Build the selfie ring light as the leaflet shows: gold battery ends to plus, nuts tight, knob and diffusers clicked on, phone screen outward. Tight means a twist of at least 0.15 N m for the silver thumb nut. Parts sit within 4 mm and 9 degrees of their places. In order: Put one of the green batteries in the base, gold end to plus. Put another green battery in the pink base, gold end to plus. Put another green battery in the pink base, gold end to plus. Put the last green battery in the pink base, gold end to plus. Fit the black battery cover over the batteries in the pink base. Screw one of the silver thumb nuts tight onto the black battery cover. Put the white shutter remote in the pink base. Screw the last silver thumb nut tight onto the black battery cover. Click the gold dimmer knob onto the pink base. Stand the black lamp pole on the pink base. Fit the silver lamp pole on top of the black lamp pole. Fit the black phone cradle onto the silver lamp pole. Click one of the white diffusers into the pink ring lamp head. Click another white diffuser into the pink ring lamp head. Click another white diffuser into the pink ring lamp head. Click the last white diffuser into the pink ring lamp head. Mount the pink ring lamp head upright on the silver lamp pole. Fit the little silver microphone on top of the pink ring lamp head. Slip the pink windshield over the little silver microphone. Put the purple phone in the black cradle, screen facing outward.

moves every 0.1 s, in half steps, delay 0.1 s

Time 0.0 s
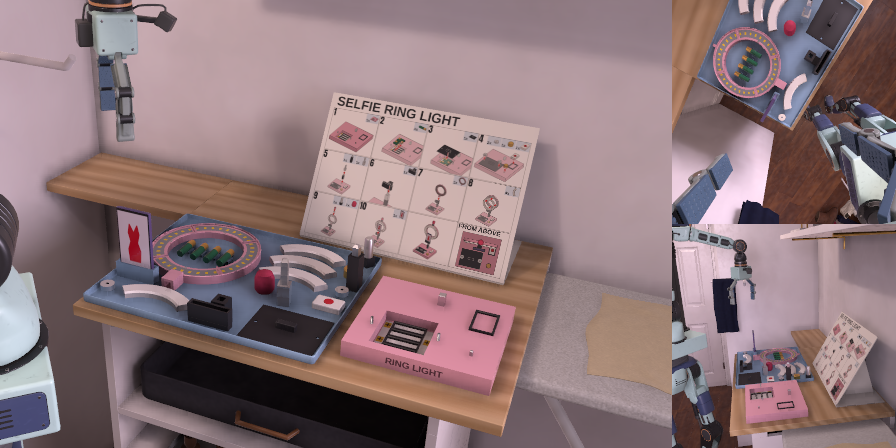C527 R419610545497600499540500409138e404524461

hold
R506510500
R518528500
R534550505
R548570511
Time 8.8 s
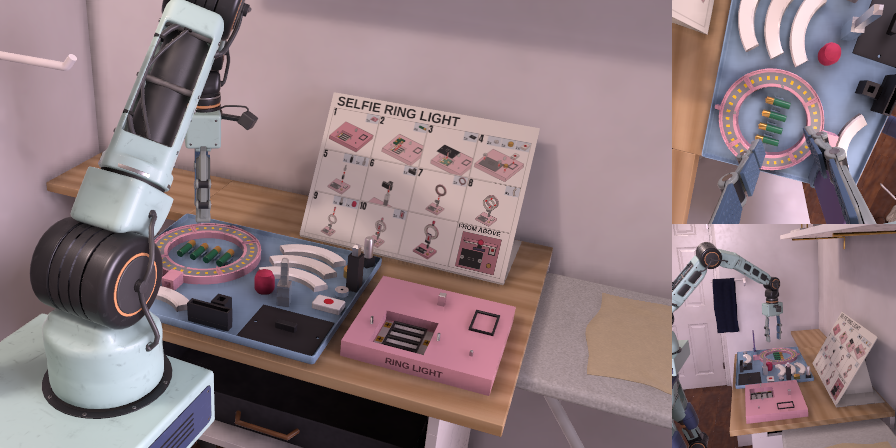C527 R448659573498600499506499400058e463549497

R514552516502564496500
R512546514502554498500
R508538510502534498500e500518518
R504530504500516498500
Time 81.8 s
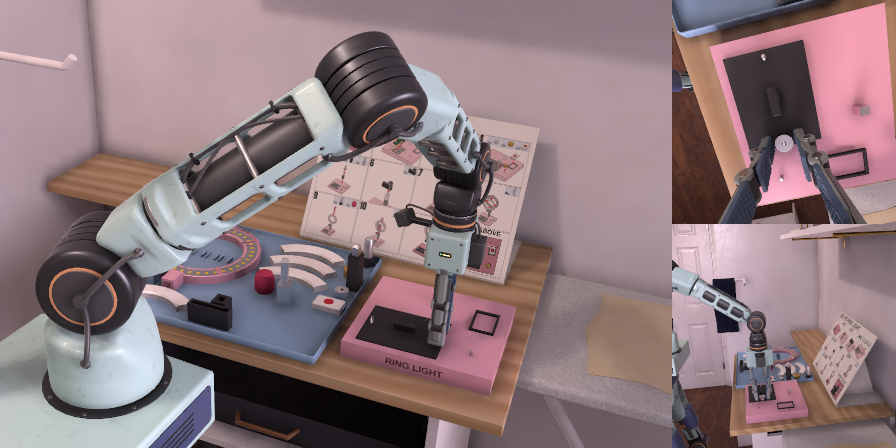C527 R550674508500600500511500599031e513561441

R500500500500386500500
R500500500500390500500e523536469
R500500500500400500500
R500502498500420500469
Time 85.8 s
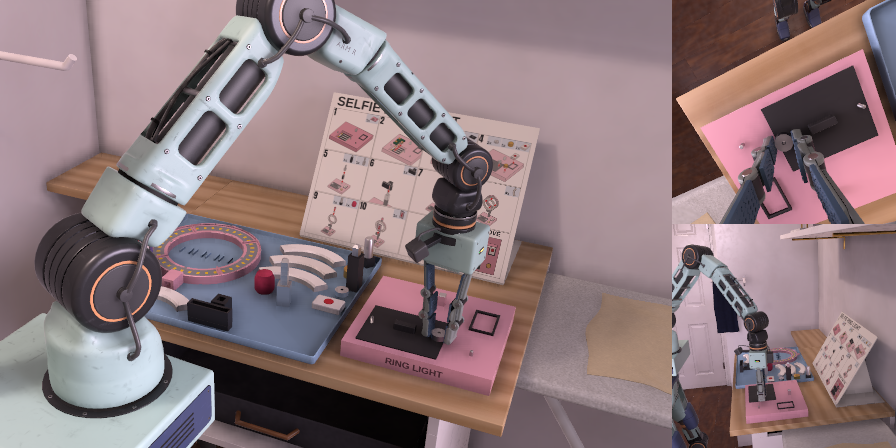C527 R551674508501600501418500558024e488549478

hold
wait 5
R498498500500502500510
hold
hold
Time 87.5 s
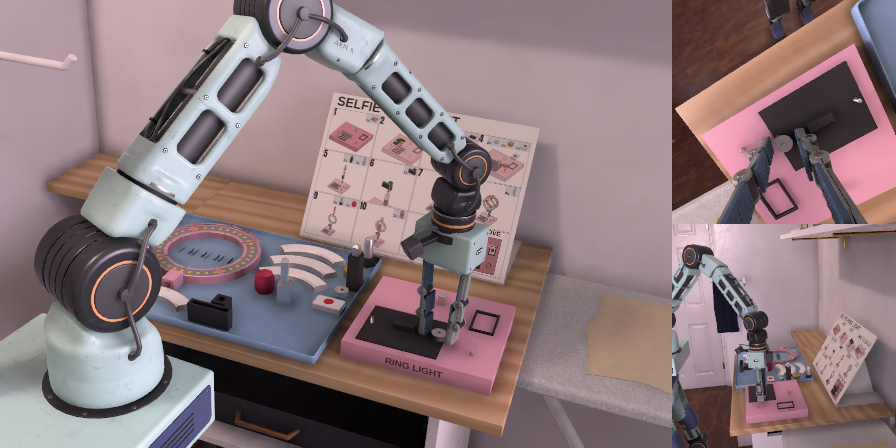C527 R551673508501600501420500559034e488549479

hold
R500482500
R496462502500496500505
R480460516500474500500
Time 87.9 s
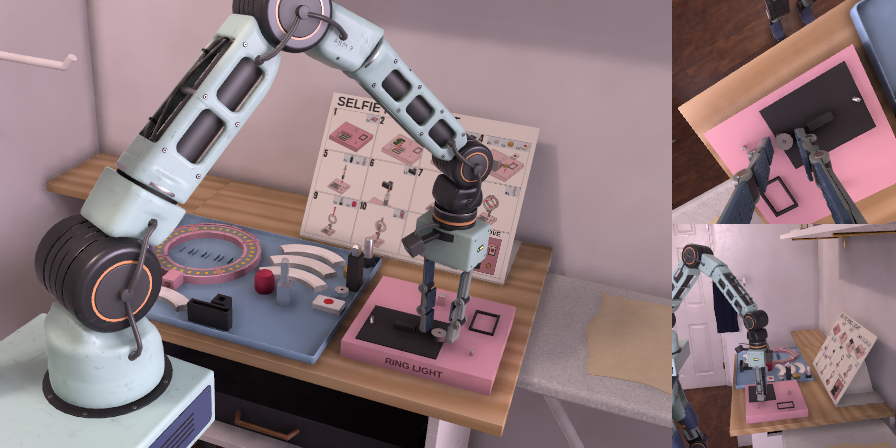C527 R550670508501600501419500559034e486547478

R459472527498450500500
R441488539498430500500
R433500544500420500500e482486492
R431506548500418502500e486490492
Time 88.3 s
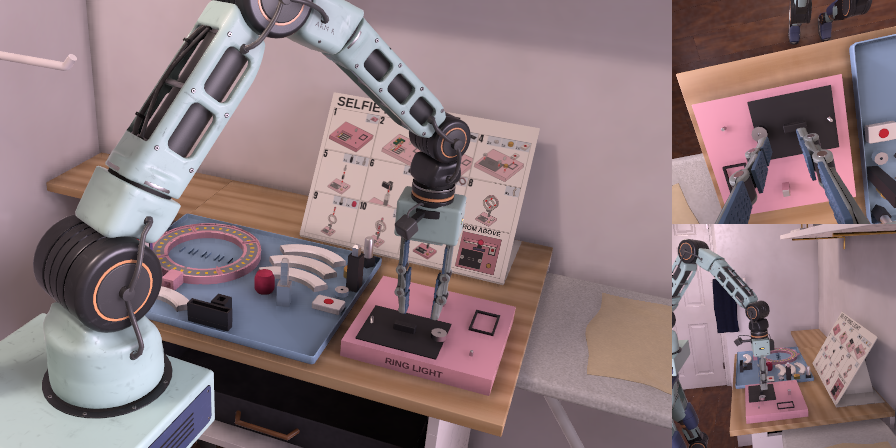C527 R539666516501600501401501514039e481543476

R431506546500418502500e488492498
R429504548500416500500e486492502
R431504546500416500500e488494502
R429506548500414500500
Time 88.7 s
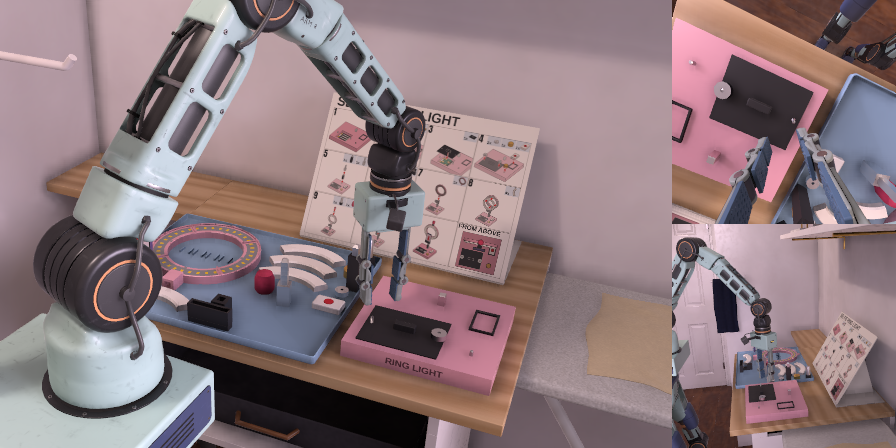C527 R524667526501600500412501453039e478541476

R431506546500416502500
R437506543500424502500
R445506537500434500500
R459512527500454500500
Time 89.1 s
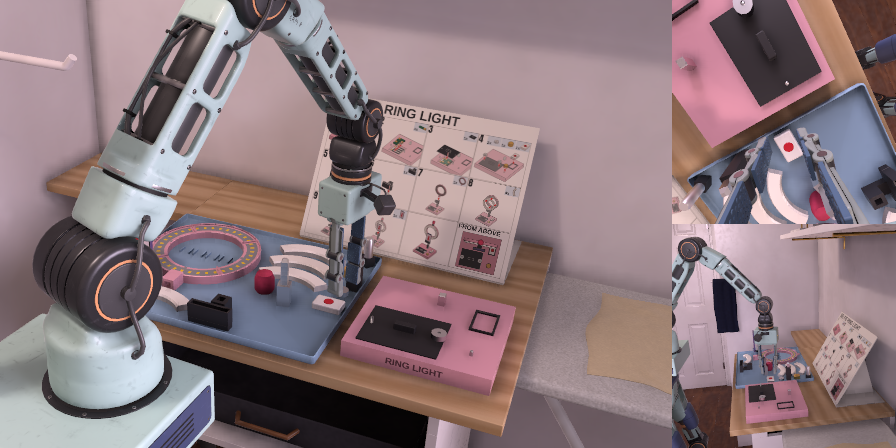C527 R510669535501600500452500412039e476541478

R476518515500474500500
R492516506500488502500
R498506502
hold
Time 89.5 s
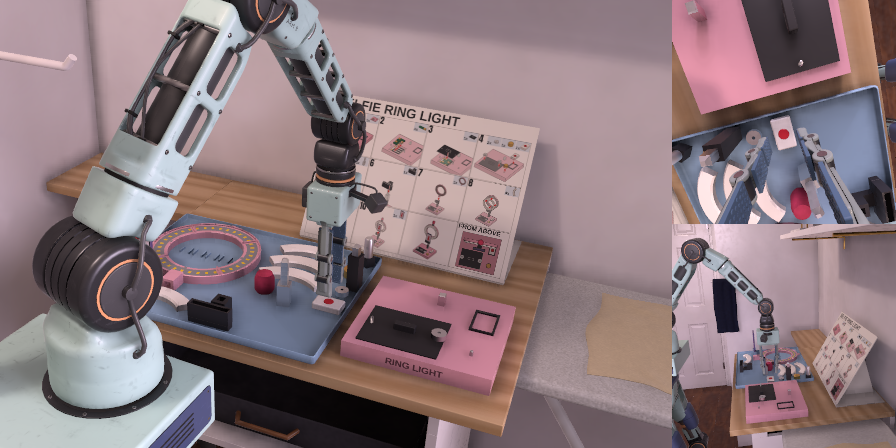C527 R507672537500600500463500407039e476543480

hold
R500512500
R500526500
R500534500
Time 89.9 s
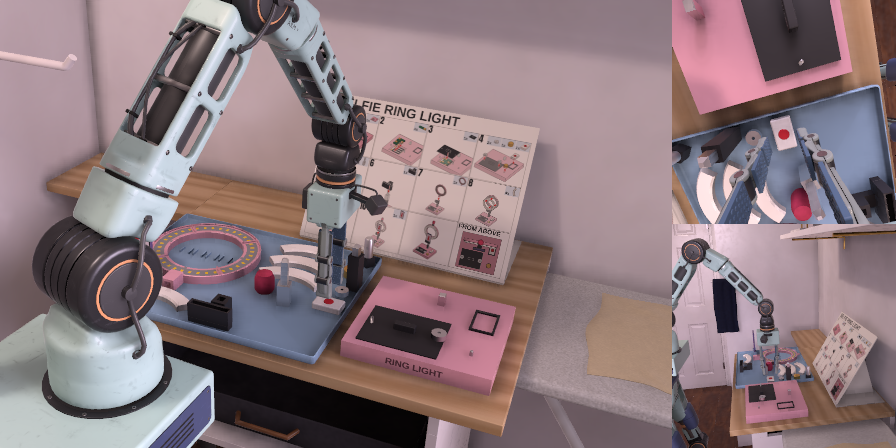C527 R507674538500600500463500407039e477544481

R500534500
R500526500
R500518498
hold
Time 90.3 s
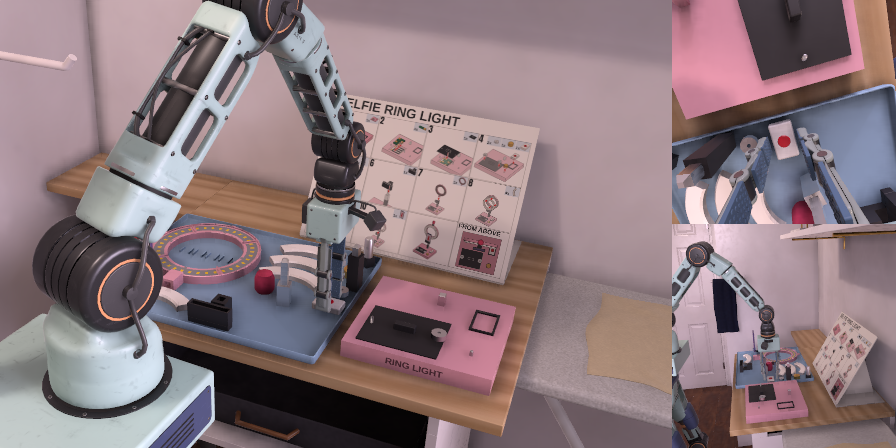C527 R507680537500600500463500407039e479546483

R500502500
hold
R500500500500500500461
hold
hold
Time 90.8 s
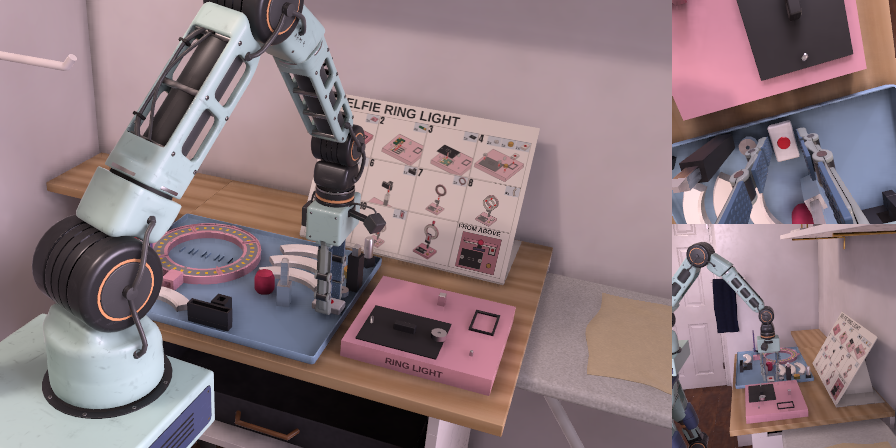C527 R507680537500600500463500407031e479546484

hold
hold
hold
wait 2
R500488500
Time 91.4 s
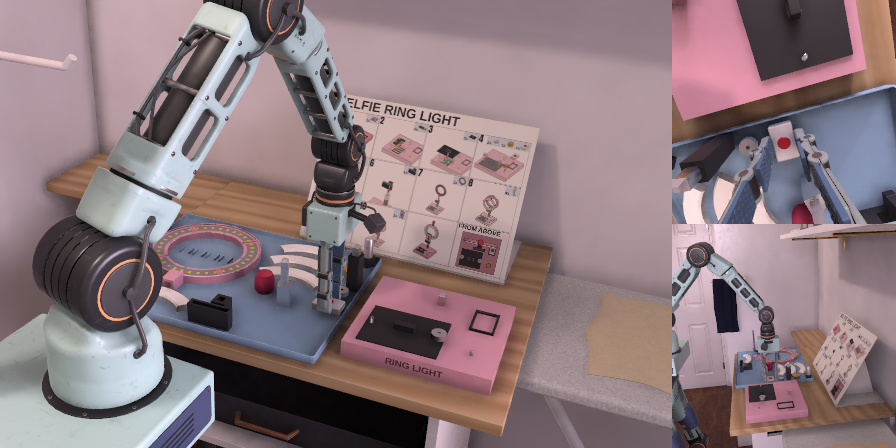C527 R507680537500600500463500407031e479546484

R500472500
R500456500e493480476
R504448498500496500500
R530442493500480500500
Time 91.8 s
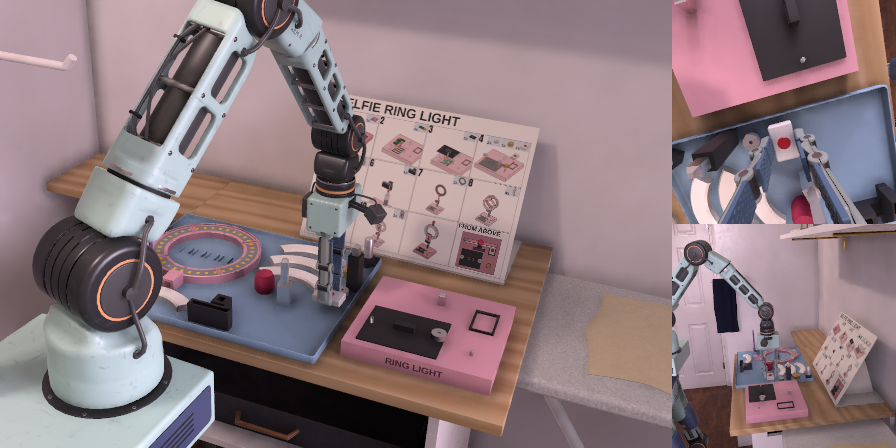C527 R507673537500600500463500407031e477542479

R556446487500460500500
R586466480500442502500
R603490474500430502500
R607502474500426500500
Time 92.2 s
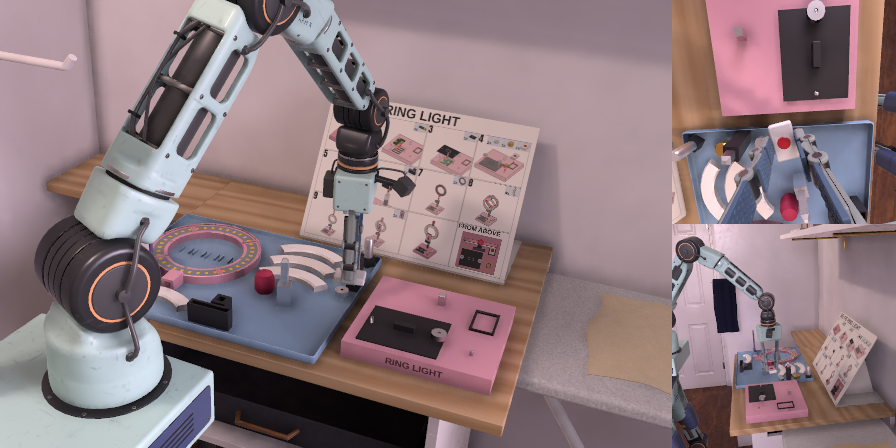C527 R521664534499600500496500400031e485543473

R611500475500422498500
R607500474500424498500
R609502472500424498500e567544472
R611502473500422500500
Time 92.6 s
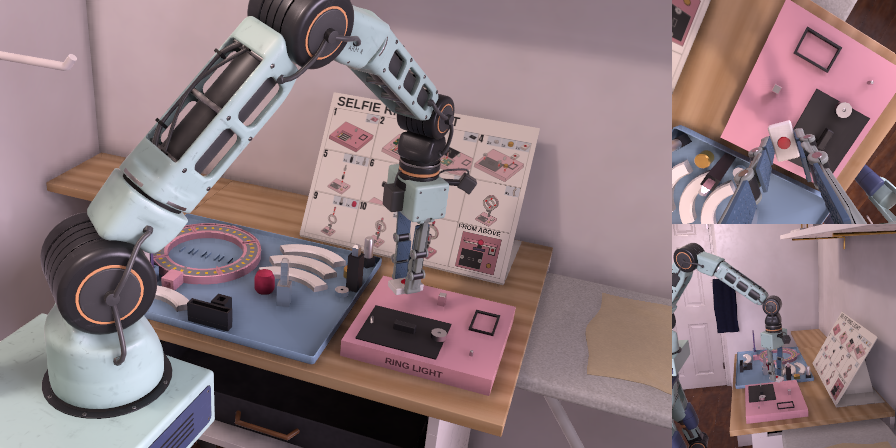C527 R544664528499600500551500414031e499552468

R609502472500424500500
R597506478502432498500
R582512480502440498500
R552524487500462498500
